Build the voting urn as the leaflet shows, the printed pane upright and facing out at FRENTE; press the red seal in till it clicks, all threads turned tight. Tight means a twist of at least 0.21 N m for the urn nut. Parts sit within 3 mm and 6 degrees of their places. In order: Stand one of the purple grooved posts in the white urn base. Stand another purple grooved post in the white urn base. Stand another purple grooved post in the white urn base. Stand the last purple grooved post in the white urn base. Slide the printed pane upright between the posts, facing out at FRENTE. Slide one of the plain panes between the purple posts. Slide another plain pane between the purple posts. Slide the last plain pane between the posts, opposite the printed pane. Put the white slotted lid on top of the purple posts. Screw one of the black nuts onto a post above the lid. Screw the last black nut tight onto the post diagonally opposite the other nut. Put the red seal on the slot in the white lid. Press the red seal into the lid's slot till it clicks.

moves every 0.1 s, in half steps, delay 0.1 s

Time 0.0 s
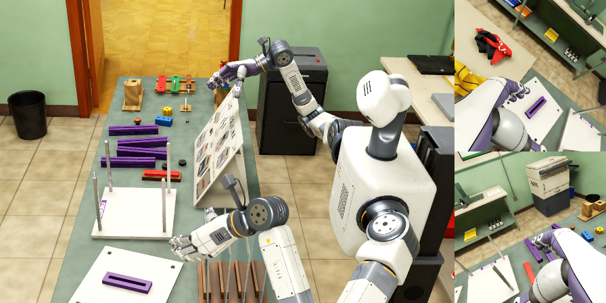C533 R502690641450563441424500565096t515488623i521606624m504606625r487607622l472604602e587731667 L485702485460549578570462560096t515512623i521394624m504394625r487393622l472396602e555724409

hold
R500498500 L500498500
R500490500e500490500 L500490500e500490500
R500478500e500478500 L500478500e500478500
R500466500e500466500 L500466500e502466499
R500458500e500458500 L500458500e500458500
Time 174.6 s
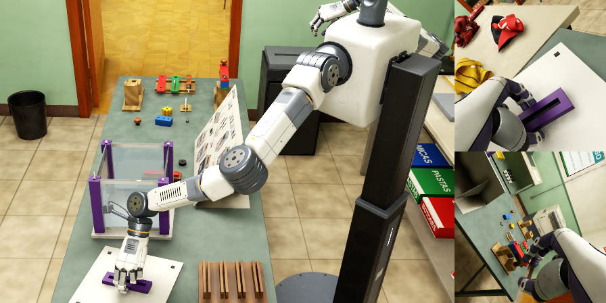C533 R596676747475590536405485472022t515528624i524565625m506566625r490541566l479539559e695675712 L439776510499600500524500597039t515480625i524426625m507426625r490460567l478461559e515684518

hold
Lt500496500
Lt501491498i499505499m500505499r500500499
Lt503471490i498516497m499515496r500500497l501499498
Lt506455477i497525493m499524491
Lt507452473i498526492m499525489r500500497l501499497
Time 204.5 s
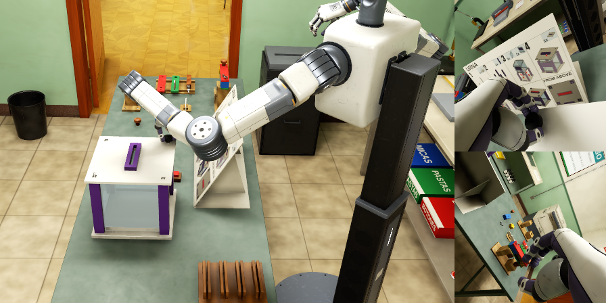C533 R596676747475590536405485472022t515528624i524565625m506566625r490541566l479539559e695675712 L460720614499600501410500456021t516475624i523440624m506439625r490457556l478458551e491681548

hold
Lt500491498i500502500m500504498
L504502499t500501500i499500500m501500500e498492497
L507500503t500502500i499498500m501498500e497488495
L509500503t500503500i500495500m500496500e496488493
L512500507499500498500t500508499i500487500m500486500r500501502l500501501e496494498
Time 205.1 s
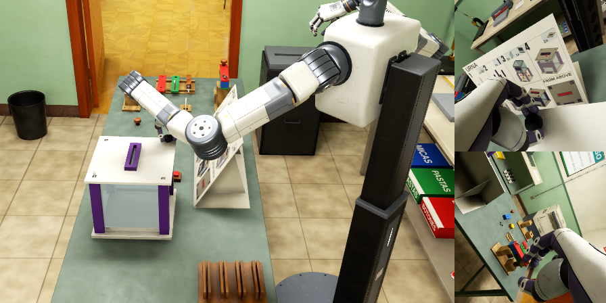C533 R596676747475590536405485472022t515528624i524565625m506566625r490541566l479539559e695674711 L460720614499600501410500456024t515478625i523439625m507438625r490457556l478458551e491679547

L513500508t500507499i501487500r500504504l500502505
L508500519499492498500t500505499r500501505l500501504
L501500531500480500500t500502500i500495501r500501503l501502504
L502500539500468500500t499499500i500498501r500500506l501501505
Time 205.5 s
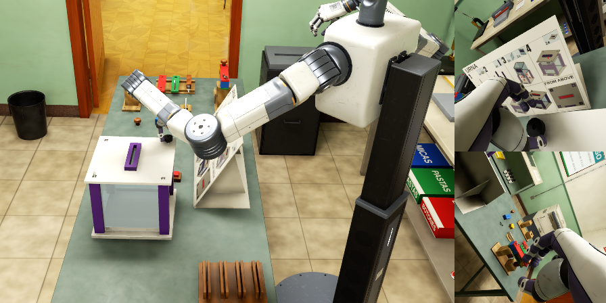C533 R596676747475590536405485472022t515528624i524565625m506566625r490541566l479539559e695675712 L462720615500600500411500455048t516488624i524426625m507425625r490459559l478460554e491679547

L511500538500466500500t498496500
L523500530500464500500t498493500
L531500518500464500500t500489500r500500502
L532500501500464500500t504487501e523506456
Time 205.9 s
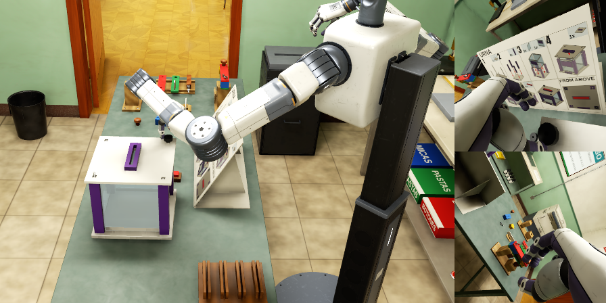C533 R595676747475590536405485472022t515528624i524565625m506566625r490541566l479539559e695675712 L463720622500600500423500437056t511494624i524424626m507424625r490459565l479461559e492680547

L525500483500462500500t507488501
L512500471499462498500t512492501
L494500463500462500500t512499501
L474502469500462500500t508504501
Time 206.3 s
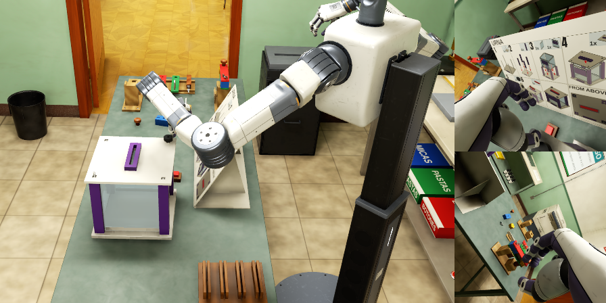C533 R596676748475590535405485472022t515528624i524565625m506566625r490541566l479539559e695675712 L468720622500600500437500422039t510478624i524424626m507424625r490460566l479461559e496680538

L463504481500462500500t503505500
L457502497500464500500t500505500
L457500512500466500500t496505500
L463500524500464500500t493505500
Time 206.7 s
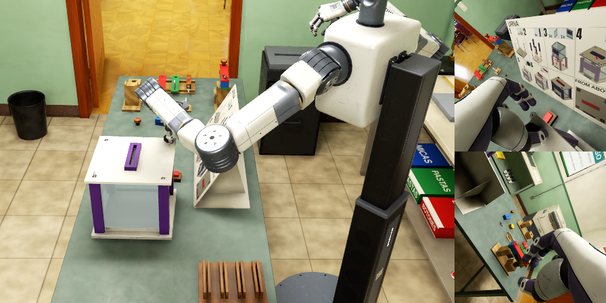C533 R596676747475590536405485472022t515528624i524565625m506566625r490541566l479539559e695675711 L462721617500600500461500408042t523481624i524424626m507424625r490460566l479461559e498677532

L473500535501464502500t491501500
L488502539501466502500t491496499
L502500539500466500500t493491499
L518500531500466500500t497489499
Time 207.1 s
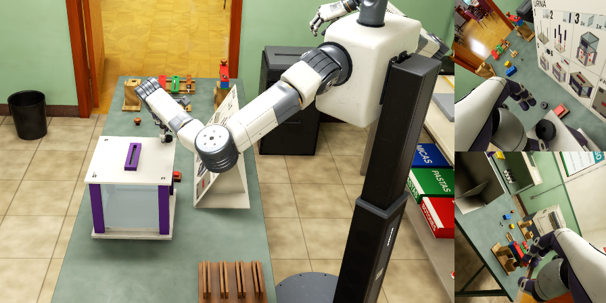C533 R596676747475590536405485472022t515528624i524565625m506566625r490541566l479539559e695674712 L456721621500600500484500401055t514494624i524424626m507424625r490460566l479461559e498679533

L528500517500464500500t503488500
L532500498500464500500t508489501
L530500480500464500500t513494502
L516502466500464500500t514502502
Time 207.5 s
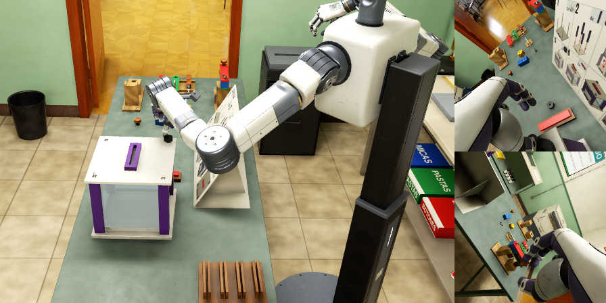C533 R595676748475590535405485472022t515528624i524565625m506566625r490541566l479539559e695674712 L459720625500600500506500400038t505477622i524424626m507424625r490460566l479461559e499678530

L497504459500462500500t510509502
L477504462500462500500t505511501
L463504470500464500500t500512501
L457504483498464501500t496511501
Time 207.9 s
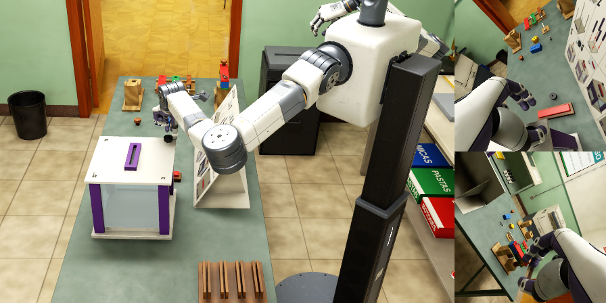C533 R596676747475590536405485472022t515528624i524565625m506566625r490541566l479539559e695675712 L460720619500600501530501405039t523477624i524424626m507424625r490460566l479461559e502672522

L455502497498464501500t493508500
L461502514498466501500t491502500
L469502526500466500500t491497500
L484502530500464500500t493491500
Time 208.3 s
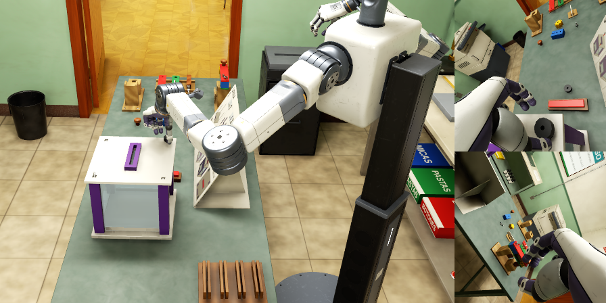C533 R596676747475590536405485472022t515528624i524565625m506566625r490541566l479539559e695675712 L454721617500600500550500413054t521493624i524424626m507424625r490460566l479461559e502674523

L501502531500464500500t498487500
L518500524500464500500t504485500
L530500516500464500500t511484501
L536498503500462500500t518487501
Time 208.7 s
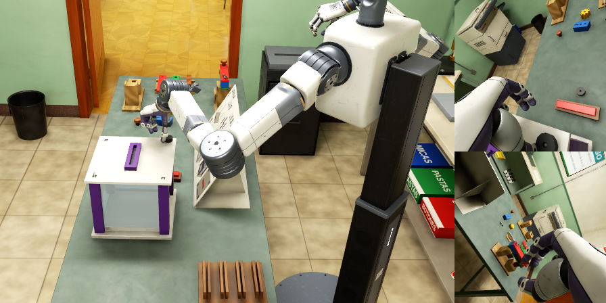C533 R595676747475590536405485472022t515528624i524565625m506566625r490541566l479539559e695674712 L450721620500600500568500427054t501493623i524424626m507424625r490460566l479461559e502680528

L538500489500462500500t521492502
L532502476502462499500t523502503
L522502468502462499500t523511504
L507502467499462498500t523519505
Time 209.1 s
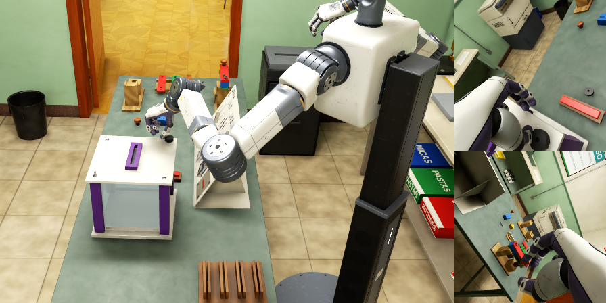C533 R595676747475590536405485472022t515528624i524565625m506566625r490541566l479539559e695674712 L454721618499600500585501447025t503464619i524424626m507424625r490460566l479461559e504681527

L492502469499462498500t523525505
L479504480499464498500t518528503
L474504493499464498500t512529502
L479504509499464498500t507527501
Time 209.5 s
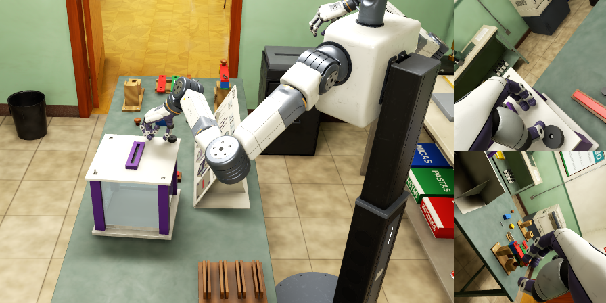C533 R596676747475590536405485472022t515528624i524565625m506566625r490541566l479539559e695675712 L451720612499600501595501469033t525472623i524424626m507424625r490460566l479461559e505682527

L487504521499464498500t506523500
L502502528500464500500t503518499e487532557
L516502528498464501500t500514499e487526552
L527500518498464501500t496509499e493522543
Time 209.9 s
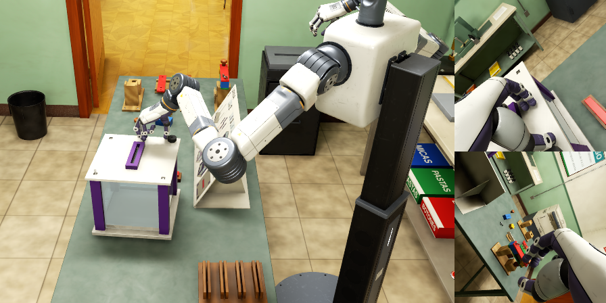C533 R595676747475590536405485472022t515528624i524565625m506566625r490541566l479539559e695674712 L447721614500600501600500492053t531492624i524424626m507424625r490460566l479461559e503689536

L532500505498464501500t488493501
L534500489500464500500t487484501
L531502474499464498500t489484501
L529502476499472498500t494489500
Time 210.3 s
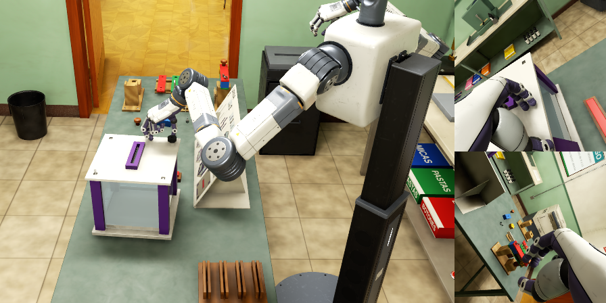C533 R596676747475590536405485472022t515528624i524565625m506566625r490541566l479539559e695674711 L453721616499600501599500516055t521494625i524424626m507424625r490460566l479461559e503693542

L532502486t491491499
L528502496t489492499
Lt489493499
hold
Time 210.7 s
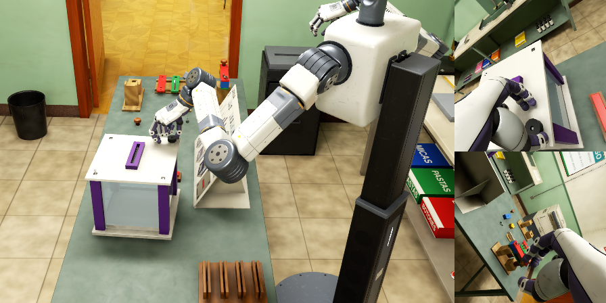C533 R596676748475590535405485472022t515528624i524565625m506566625r490541566l479539559e695674712 L459721614500600500596500529045t518484624i524424626m507424625r490460566l479461559e505696543

hold
hold
hold
L498500497500516500500
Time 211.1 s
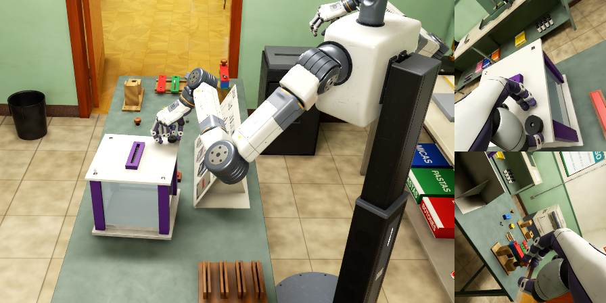C533 R596676747475590535405485472022t515528624i524565625m506566625r490541566l479539559e695674711 L459721614500600500596500529044t512482624i524424626m507424625r490460566l479461559e505696543

L497500499500530500500t499496499
L497498499500540500500t500496499
L497498499500542500500t500496499
L496498498500540500500t500497500
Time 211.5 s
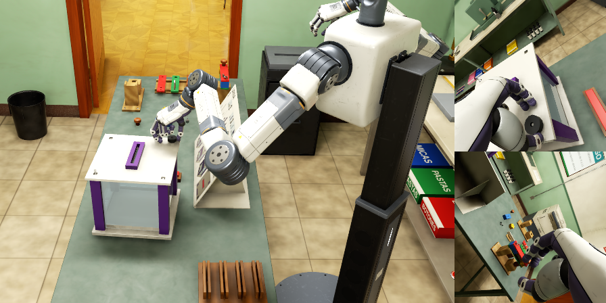C533 R596676747475590535405485472022t515528624i524565625m506566625r490541566l479539559e695674711 L460721614500600500598500517043t512482624i524424626m507424625r490460566l479461559e505693539

L495498496500536500500t500497500e498464461
L491498489500524500500
L485498481
L478498478t499495499
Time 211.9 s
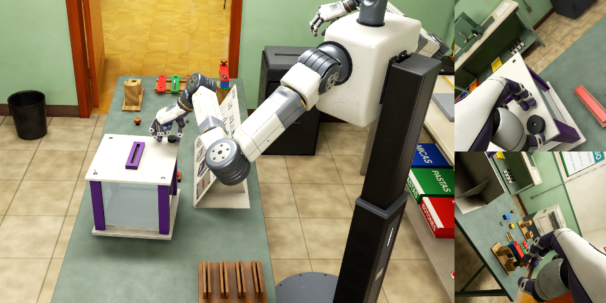C533 R596676747475590535405485472022t515528624i524565625m506566625r490541566l479539559e695674711 L459721614500600500600500492045t515484624i524424626m507424625r490460566l479461559e505688532

L471498481
L467500493
L466500503
L472500516t502494500
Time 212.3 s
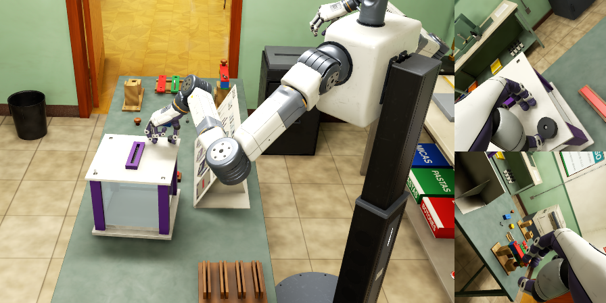C533 R596676747475590536405485472022t515528624i524565625m506566625r490541566l479539559e695674711 L455721610501600500600499491045t512484624i524424626m507424625r490460566l479461559e505685529

L478500524t504495500
L488500532t505496500
L498500533t507498500
L511502531t507502501
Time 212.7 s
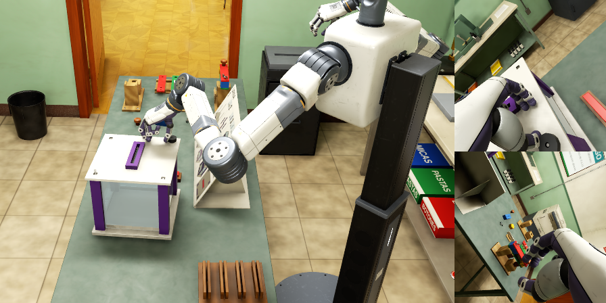C533 R596676747475590536405485472022t515528624i524565625m506566625r490541566l479539559e695674711 L451721613500600500600500491038t511477623i524424626m507424625r490460566l479461559e503687534

L521502527t507505501
L529502519t505508502
L532502508t503510502
L530500494t500509501
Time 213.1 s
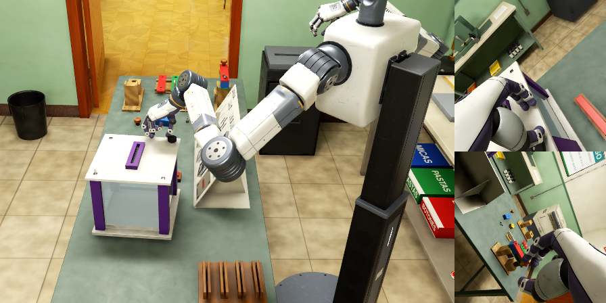C533 R596676747475590536405485472022t515528624i524565625m506566625r490541566l479539559e695674711 L453721618500600500600500491036t518475623i524424626m507424625r490460566l479461559e503690538

L526500485t498507500
L516500477t496502500
L508502473t496498500
L498500472
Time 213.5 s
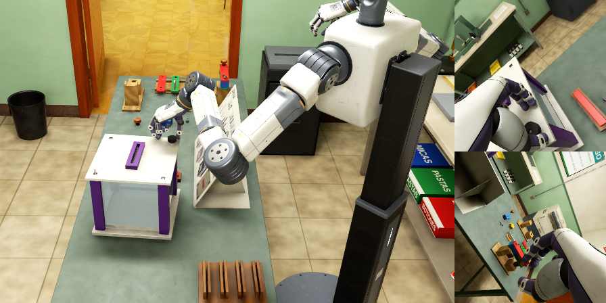C533 R596676747475590536405485472022t515528624i524565625m506566625r490541566l479539559e695674711 L458721616500600500600500491047t518486625i524424626m507424625r490460566l479461559e505689535

L491500472t497497499
L481500479t497496499e498478479
L473500484t498495499
L471500496
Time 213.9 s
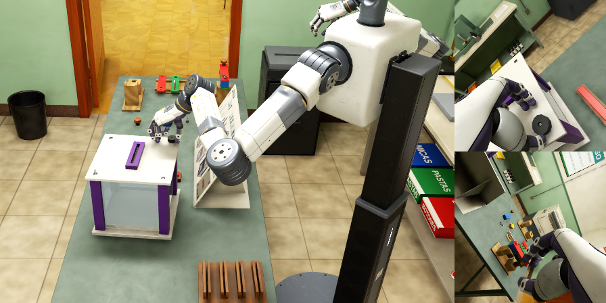C533 R596676747475590535405485472022t515528624i524565625m506566625r490541566l479539559e695674711 L458721612500600500600500491047t515485625i524424626m507424625r490460566l479461559e506686529

L469500504t500493499
L472500516
L478500524t503493500
L487500531t505494500
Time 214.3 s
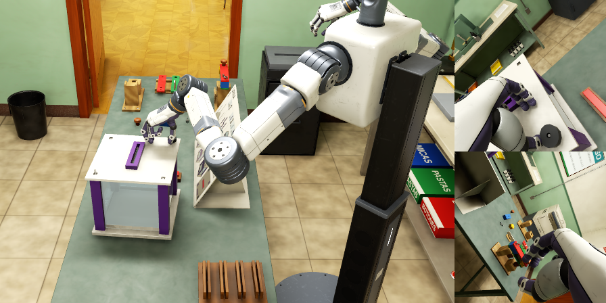C533 R596676747475590536405485472022t515528624i524565625m506566625r490541566l479539559e695674711 L452721611500600500600500490045t510484624i524424626m507424625r490460566l479461559e504685530

L498500537t507496501
L507502543t508500501
L517502547t507504501
L529502533t505507501
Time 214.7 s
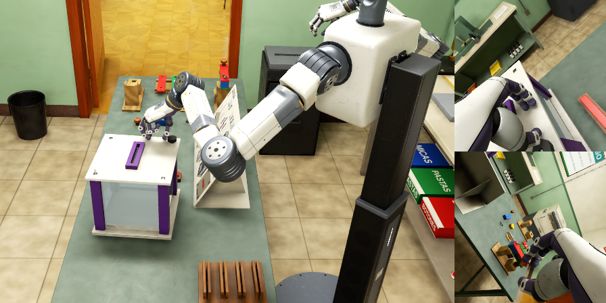C533 R596676747475590536405485472022t515528624i524565625m506566625r490541566l479539559e695674711 L451721617500600500600500490036t514475624i524424626m507424625r490460566l479461559e502689537

L539498515t499505500
L545500492t497504500
L540500478t497502500
L529500464
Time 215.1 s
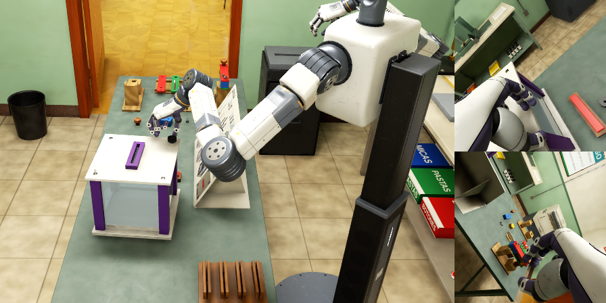C533 R596676747475590535405485472022t515528624i524565625m506566625r490541566l479539559e695674711 L457721621500600500600500490043t517482624i524424626m507424625r490460566l479461559e503691539

L519500461
L510502472
L508504487
hold
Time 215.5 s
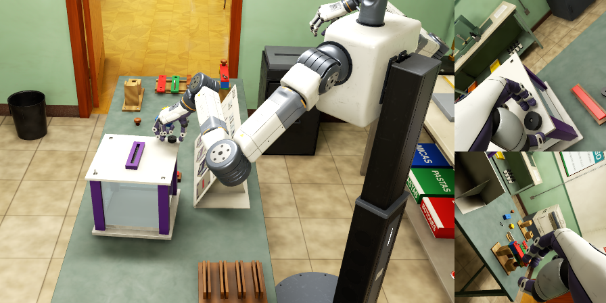C533 R596676747475590536405485472022t515528624i524565625m506566625r490541566l479539559e695674711 L462721614500600500600500491044t515483624i524424626m507424625r490460566l479461559e506688531

hold
hold
hold
hold
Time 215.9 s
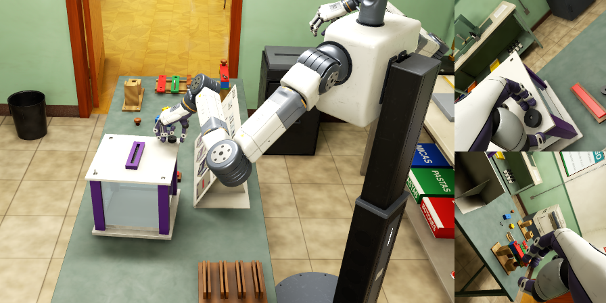C533 R596676747475590536405485472022t515528624i524565625m506566625r490541566l479539559e695674711 L462722614500600500600500490044t515483624i524424626m507424625r490460566l479461559e506688531

hold
hold
L497502499
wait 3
Lt500494500i500506500m500506500
Lt500496500i500503500m500502500
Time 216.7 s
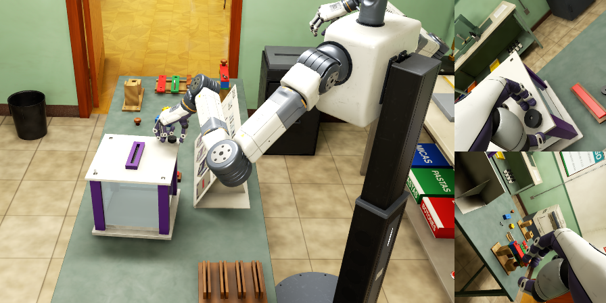C533 R596676747475590536405485472022t515528624i524565625m506566625r490541566l479539559e695674711 L462722614500600500600500490044t515483624i524424626m507424625r490460566l479461559e506688531

Lt501481496i499510498m499508498r500500498l500499499
Lt503465488i498518495m499516494r500500497l501500497
Lt505457480i498523492m499522491l501500497
Lt504463482m499517494r500500497l501500497
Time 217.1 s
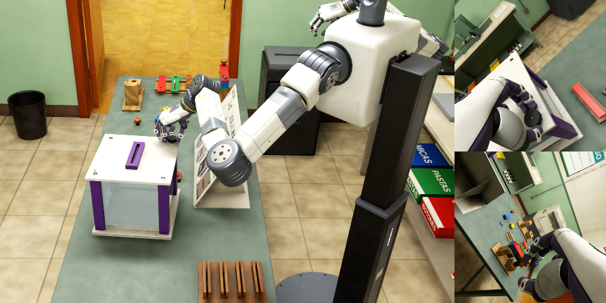C533 R596676747475590536405485472022t515528624i524565625m506566625r490541566l479539559e695674711 L462722614500600500600500490027t516472623i523431625m506430624r490459565l479461559e506688531

Lt504462481i498521493m499518493r500500497l501500498
Ll500500498
Lr500500497l500500498
Lt504465483i496518494m501514494l500500498
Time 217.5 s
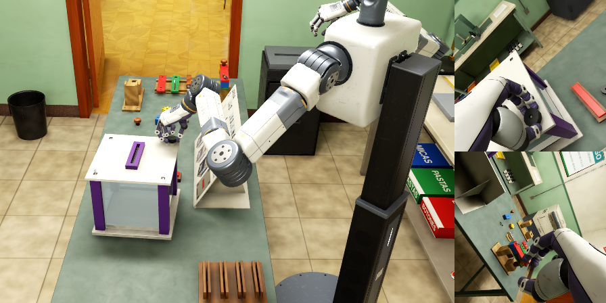C533 R596676747475590536405485472022t515528624i524565625m506566625r490541566l479539559e695674711 L462722614500600500600500490019t516469623i525435624m504435623r490460561l479461555e506688531

L498500501501504502500t503469486i496516495m501512496r500499497l500499498
L498500501501518502500t503472488i496514495m501510496l500499498
L498500501500536500500t502475490i497513496m501509497r500499498
L497500499500562500500t502477491i498512496m501508497l500499499e495430446
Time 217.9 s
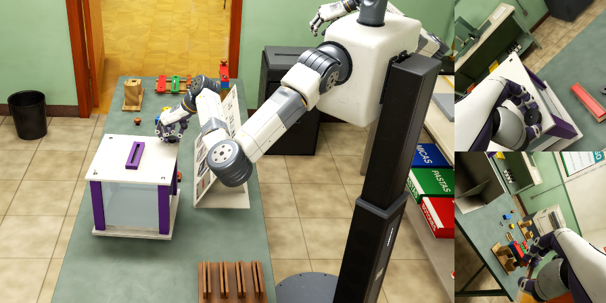C533 R596676747475590536405485472022t515528624i524565625m506566625r490541566l479539559e695674711 L462722614500600500599500487020t516469623i524434625m505435624r490459558l479460552e506687530

L497500499500584500500t501484495i499509497m501505498r499499498l500499499
L500502500500600500500t501486496i499508498m501504499
L499502503501608497500t501483494i498509497m501506498r499499499l500499499e479378458
L501500502502602499500t502480493i498511497m501508497r500499499e475390481
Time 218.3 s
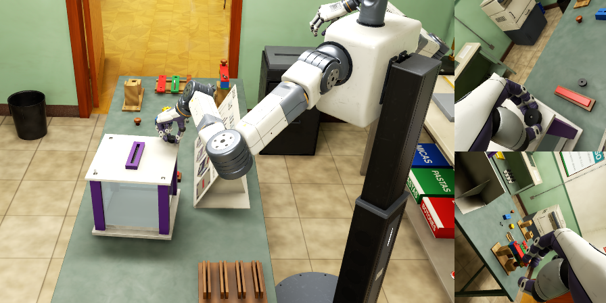C533 R596676747475590536405485472022t515528624i524565625m506566625r490541566l479539559e695675711 L462722613500600499580500441021t516470623i524434625m505434624r490458556l478459551e505671519

L499500503502588499500t503474490i498514496m501511496r500499500
L501500502502582499500t505468485i497517494m500515494
L501500502502582499500t504470488i497515495m500513495
L502500503502586499500t504470487i497515495
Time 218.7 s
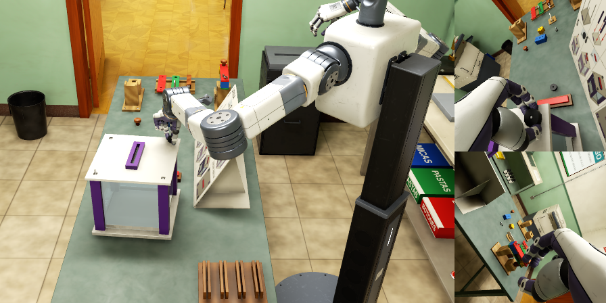C533 R596676747475590536405485472022t515528624i524565625m506566625r490541566l479539559e695675712 L462722613500600499531499405020t515470623i524435625m506434624r490457556l478458550e502658517

L502498503502594499500t503478492i498511497m500509497r500499499
L502498503502604499500m500508497
L504500502502612499500t503477491i498512496
L504500502500614500500t502476491i498513496m501510497
